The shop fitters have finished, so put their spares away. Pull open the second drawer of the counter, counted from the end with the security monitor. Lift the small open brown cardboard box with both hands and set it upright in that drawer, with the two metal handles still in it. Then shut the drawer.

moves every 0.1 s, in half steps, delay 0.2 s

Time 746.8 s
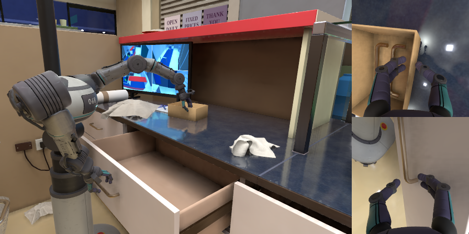C514 R443598415525582552564446555030t500478596i508519596m492521597e427512365 L518564545537593506448526418011t500512596i508489597m492489597e453506524

R531428475497500504500 Lt500499500i500506500m500506500
R523446482 Lt500497499i500502499m500502499
R516464489498500502500 Lt500493496i500504497m500504497
R507482495 Lt500488494i500507495m500507495
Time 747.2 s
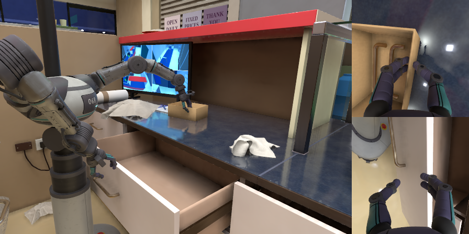C514 R449582409522584550566449555032t500478596i508521597m492521597e416500365 L518565545537593506448526418002t500509597i508496597m492496597e453506524

Lt500487493i500509495m500509495
R500500500
hold
L498498500
R505494505498494498500 L494498489500506500500t500489495
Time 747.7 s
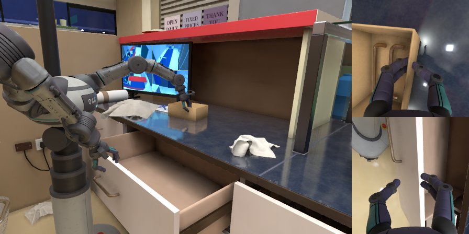C514 R451579408522584549566450556032t500478596i508521597m492521597e415498365 L518565545537593506448526418000t500507595i508496596m492497596e453506524

R510488510495488495500 L486498475500512502500
R520482516491480492500 L476498459499518504500
R527476521489474492500 L469498444499524506500
R528472525487472492500 L465498433501526506500
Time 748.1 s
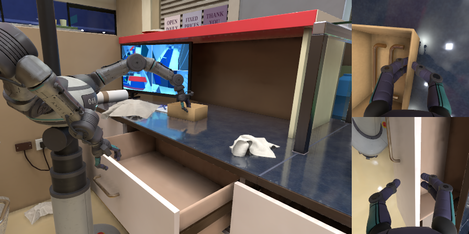C514 R453576410520585548559450563032t500478596i508521597m492521597e417496368 L515565540536593503442525423000t500506595i508496596m492496596e451502523

R530470525488470490500 L461498431501526508500
R530470527488468488500 L459498428500524510500
R530470527488468490500 L460500426502522511500
R530470525486468489500 L459500428502518511500
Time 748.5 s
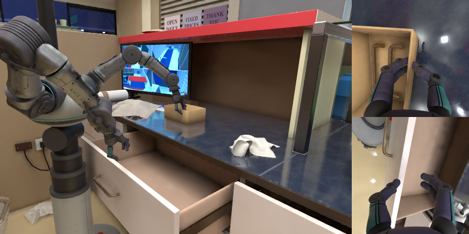C514 R460570415516588544539453579032t500478596i508521597m492521597e421492374 L507564524530595497426521436000t500506595i508496596m492497596e448494518

R530470525486468489500 L459498428502516513500
R530470527488470490500 L460498426502514513500
R530470527488470490500 L460498426502512513500
R530470527488468488500 L459498428502510513500
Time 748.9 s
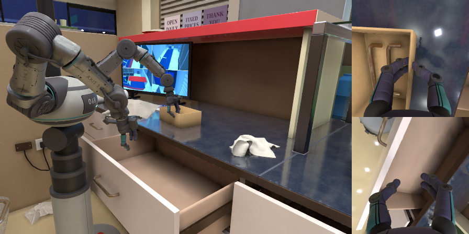C514 R467564421513592538515460591032t500478596i508521597m492521597e425490380 L498565508521598495417515446000t500506595i508496596m492497596e445488509

R532470528488468488500 L460498426504510513500
R532470526488470490500 L460500426504508513500
R530470525488470490500 L461500429504506513500
R530470527486468489500 L463498433504506513500
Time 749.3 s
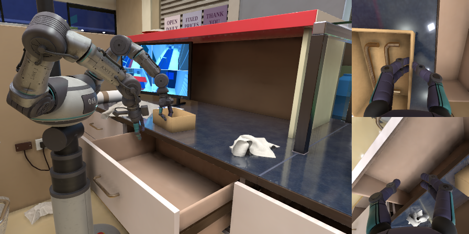C514 R474557427512594532490469595032t500478596i508521597m492521597e429489386 L489565492511599497412509452000t500507596i508496596m492497596e442486498

R530470525486468489500 L466498437504506511500
R528472525488470490500 L472498449503504509500
R527474523490474490500 L478498460501504508500
R519480517491480492500 L483500471501504506500
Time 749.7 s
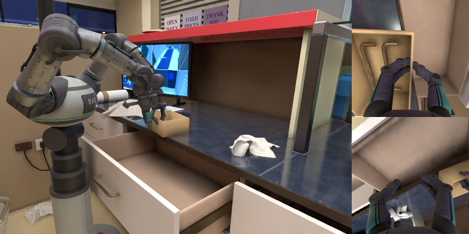C514 R481551433513596525465481592032t500478596i508521597m492521597e433489392 L481565479503600499410503456000t500507596i508497596m492497596e439485489

R512488510495486495500 L489500480501502504500e499500494
R505492505 L494498489e502500500
R502496502 Le502500502
hold
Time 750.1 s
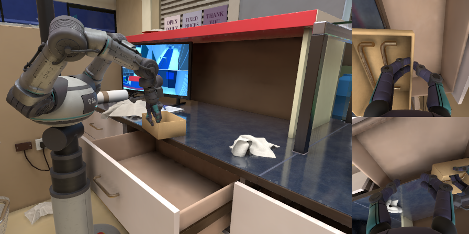C514 R484548435514596522455486588032t500478596i508521597m492521597e435489395 L479565474500600500409500458000t500507596i508497595m492497596e438485487

hold
L500498500t500491495i500506498m500506497
R500498500 Lt500497498i500502499m500502499
L500496500t500501500i500499500m500499500
R500496500 L500494500
L500482500t500501500i500499500m500499500
R498496500 L500468502i500499500m500499500
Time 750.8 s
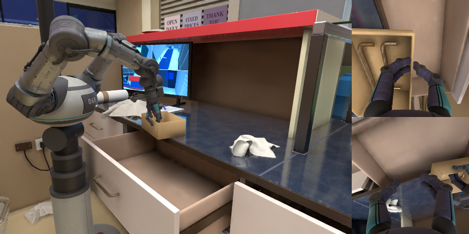C514 R484547435514596522455486588032t500478596i508521597m492521597e435489395 L479564474500600500409500458001t500508596i508495596m492496596e438485487

L499452506500494500500t500503500i500497500m500497500
R500498502 L498446512500486500500t500507499i500493500m500492500
R503504509 L499462528498468498500t500510500i500489501m500488501
R505510517 L499484544496450497500t500511500i500486501m500486501
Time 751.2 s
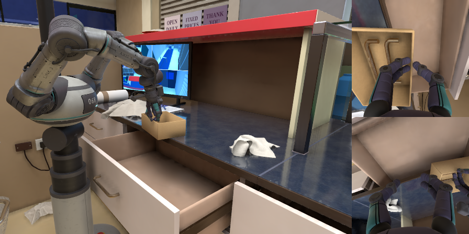C514 R484547435514596522455486588032t500478596i508521597m492521597e434488395 L479556475500600500411500455005t500510596i508494596m492495596e434481488

R507510528 L500496551496442497500m500489501
R512508537500498500500 L499500553498440498500t500504500m500493500
R514508547 L499502553498440498500
R517508556498498500500 L499502553496440497500
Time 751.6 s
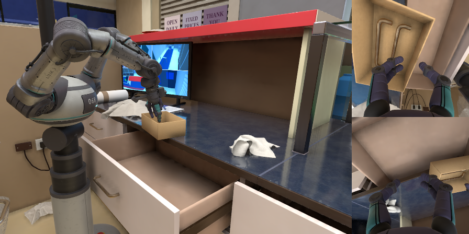C514 R485549440514596522455486588032t500478596i508521597m492521597e437490400 L479553484502600498434500425029t500521596i508481597m492481597e431479491

R518510560 L497500552496440497500
R518510560500498500500 L497500552496440497500
R519510556 L500500551498442498500
R517510554 L500502551498442498500
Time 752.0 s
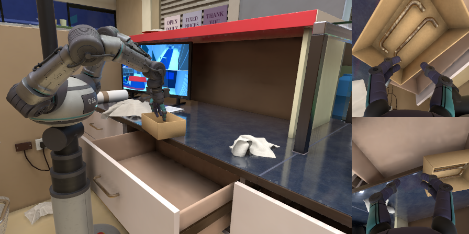C514 R489551452514597522454487588032t500478596i508521597m492521597e442494411 L478553496505600497474499403032t500522596i508479597m492479597e431478493

R514508547 L498502550496442497500
R511506540500498500500 L498500548496446497500
R511504532 L499500540498454498500
R508504526 L499500532500462498500
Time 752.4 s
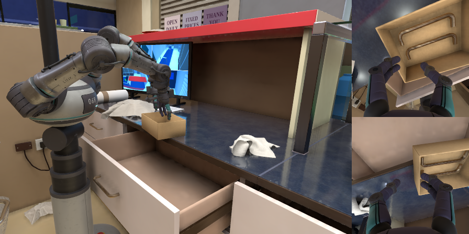C514 R493553463514597522453487587032t500478596i508521597m492521597e445499420 L478553507508600498518496402032t500522596i508479597m492479597e432479494

R505504519 L498500522500472498500
R504502513 L500500514498482500500
R503500507 L501500508
L500500502500498500500
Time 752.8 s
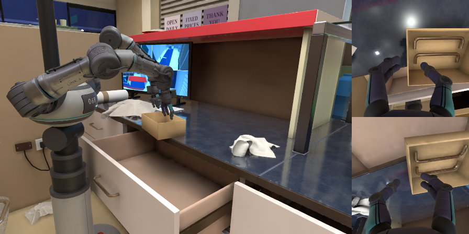C514 R495554468513597522452487587032t500478596i508521597m492521597e446503425 L478553514510600499543495410032t500522596i508479597m492479597e433479495

hold
hold
hold
R498514500500498500500t500504500i500497500m500497500 L498512498t500497500i500503500m500503500
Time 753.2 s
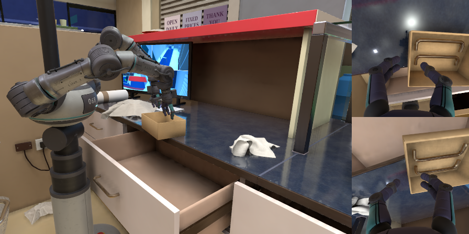C514 R495554469513597522452487587032t500478596i508521597m492521597e446503425 L478554514510600499545495411032t500522596i508479597m492479597e433479495

R498530500t500505500i500495500m500495500 L495528495500498500500t500495500i500505500m500505500
R500536500502498498500t500505500 L495536495
R500536502t500505500i500495500m500495500 L499536496t500495500i500505500m500505500
R502532502t500505500i500495500m500495500 L500532498t500495500i500505500m500505500
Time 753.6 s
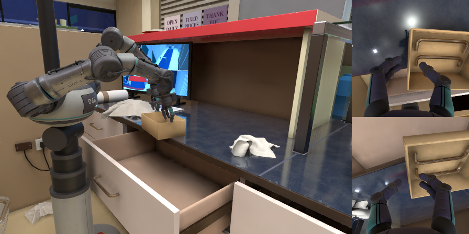C514 R495559469514596523451487586024t500482596i508518597m492518597e447505425 L478559513510600499546495411024t500518596i508483597m492483597e435480495

R502526502t500505500i500495500m500495500 L500528500t500495500i500505500m500505500
R500514502t500505500i500495500m500495500 L500516500t500495500i500505500m500505500
Rt500505500i500495500m500495500 Lt500495500i500505500m500505500
Rt500505500i500495500m500495500 Lt500495500i500505500m500505500
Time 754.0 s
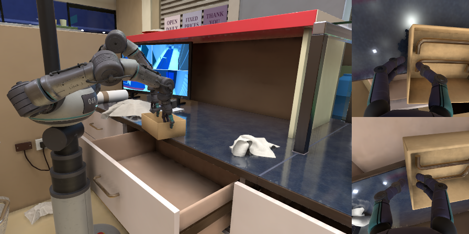C514 R495565469514596523451486586013t500488596i508513597m492512597e448507425 L478564513510600499546495411014t500513596i508488597m492488597e438482496

Rt500505500i500495500m500495500 Lt500495500i500505500m500505500
Rt500505500i500495500m500495500 Lt500495500i500505500m500505500
Ri500495500m500495500 Lt500495500i500505500m500505500
Rt500500499i500495500m500495500 Lt500495500i500500499m500501500
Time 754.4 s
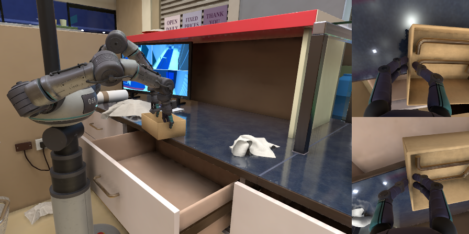C514 R495565469514596523451487586003t500493597i508507597m492507597e448507425 L478564513510600499546495411003t500507596i508492597m492492597e438482496

Rt500503499i500499500m500499500 Lt500496498i500505498m500505498
Rt500512494i500494496m500493496 Lt500488492i500512494m500512494
Rt500521488i500488493m500487492 Lt500481486i500519490m500518490
Rt500524483i500484490m500483489 Lt500480485i500519489m500519489
Li500519489
R500496500t500522484i500484490 L500496498
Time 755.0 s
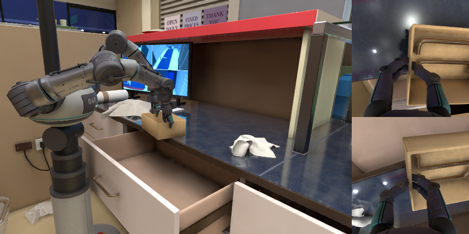C514 R495565469514596523451487586000t500495596i508504596m492504596e448507425 L478564513510600499546495411000t500503595i508494597m492494597e438482496

R500482500 L500482498
R498464498 L497466495
R493456483500496500500 L488456478500496498500
R488458463500492500500 L479456458500492500500
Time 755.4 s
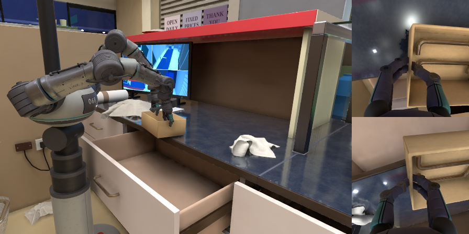C514 R495561469514596523451487586000t500495596i508504596m492504596e448506425 L478561513510600499546495411000t500503595i508494597m492495597e436481495

R483474442500488500500 L467472433500488500500e451484453
R480490430500486500500 L459490418500486500500e448486461
R476498425500484500500 L454498411500484500500e449488467
R476502425500484500500 L454502411500484500500e450492471
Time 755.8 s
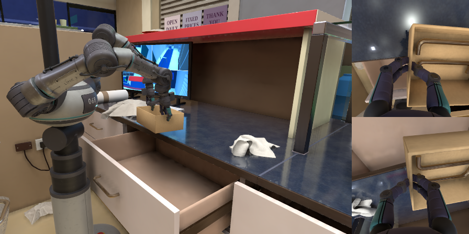C514 R492555458512596524444487582000t500495596i508504596m492504596e445498414 L471555500510599501553495415000t500503595i508494597m492494597e425478486

R476510429500486500500 L455510417500486500500e461496479
R476518439500486500500 L460518426500486500500e478494496
R481526458500490500500 L468524450e497496508
R486528477 L478526472498496500500e509500506
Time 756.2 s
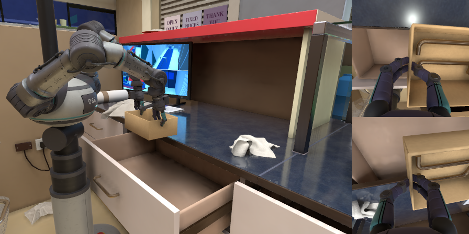C514 R487557442509596525435487575000t500495596i508504596m492504596e442496400 L461557482510599503562496422000t500503595i508494597m492494597e417476482

R491518490500498502500 L490518488e508502501
Le504500501
R498500502
hold
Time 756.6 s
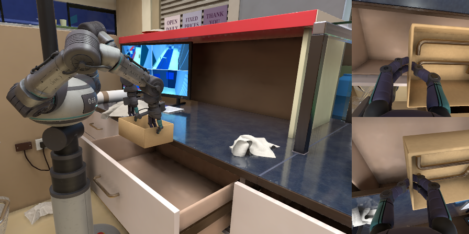C514 R485561439508596525433486573000t500495596i508504596m492504596e442497397 L458561478510600502564495423000t500503595i508494597m492495596e418476482

R500502500 L500500500
R500516500 L500516500
R500536502 L500536500e535512506
R500560502 L500558500
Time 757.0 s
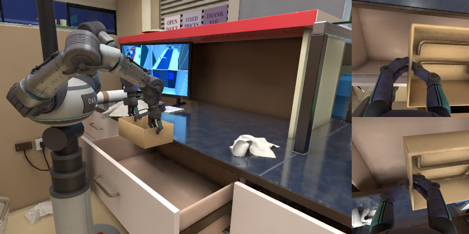C514 R485563439508596525433486573000t500495595i508504596m492504596e442497397 L458563478510600502564495423000t500503595i508494597m492495596e420477482

R498576500500500498500 L500576500
R498584500t500521486i500484491m500482489 L500584500
R498588500 L500586500
R500588502 L500586500
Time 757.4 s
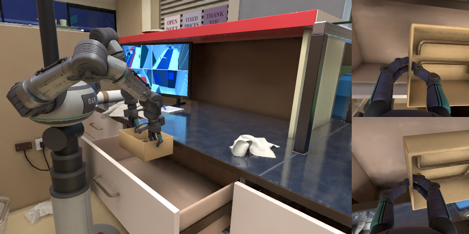C514 R485579439509596525433487573000t500495596i508504596m492504596e447504399 L458579478509600502564495423000t500503595i508494597m492495596e434484481

R500586502 L500584500
R498586500 L500584500t500482487m500519489
R498584500 L500584500498498498500
R500578502 L500576500
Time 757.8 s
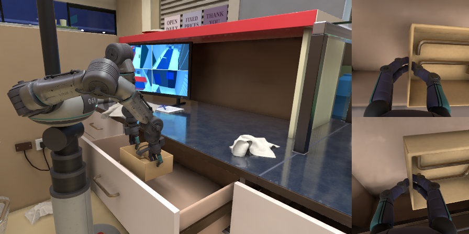C514 R485598439509596525433487573000t500495596i508504596m492504596e452516403 L458598479510600502564495423000t500503595i508494597m492495596e448500479

R500570502 L500568500500500500500
R498560500500502500500 L500560500
R498552500 L498552498
R500538500 L500536500
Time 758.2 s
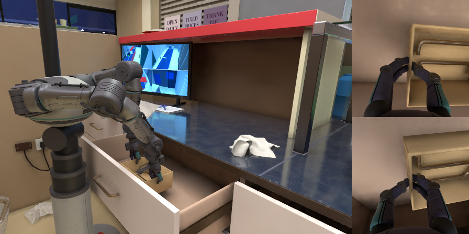C514 R484614439509596525434487574000t500495596i508504596m492504596e454529406 L458614479510600502564495423000t500503595i508494597m492495596e455515479

R500524500 L500522500
R500516502 L500516500
R500512502 L500512500
R498508500 L500506500
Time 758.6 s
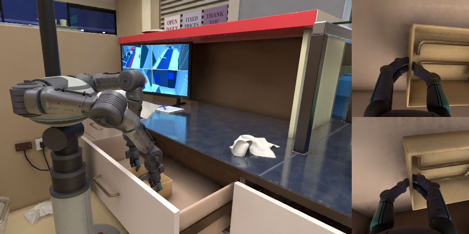C514 R485620439509596525434487574000t500495596i508504596m492504596e454536407 L458620479510599502564495423000t500503595i508494597m492495596e456522479

R500502500
hold
hold
Rt500517490i500488493m500486492 Lt500485491i500514493m500515492
R500496500t500506497i500496498m500495498 Lt500495498i500505498m500505498
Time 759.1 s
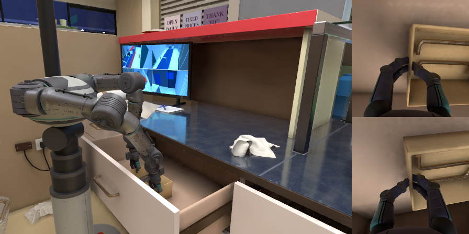C514 R485622439509596525434487574000t500495596i508504596m492504596e454537407 L458621479510599502564495423000t500503595i508494596m492495596e456523479

Rt500499500i500501500m500501500 L500496498t500501500i500499500m500499500
R498494502 L500494498
R496482501i500501500m500501500 L498484500
R496468501t500500499i500501500m500501500 L498470500t500501499i500500499m500500499
R496448499t500498499i500503500m500503500 L498450500t500503499i500498499m500498499
